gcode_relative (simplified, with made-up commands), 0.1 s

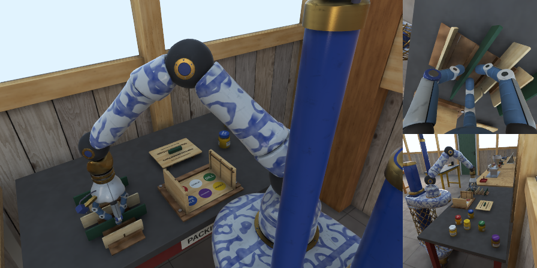R 392 351 46, 0 0 -100, 100 1 0, 23, tips 0 -20 146, 18 10 146, -16 9 146. Base. Camera -234 419 660, 73 -44 -52, -54 -84 -5

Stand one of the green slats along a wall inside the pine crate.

G91 G1 X-0.1 Y0.2 Z-0.8 A0.0 B0.0 C0.0 S10.6
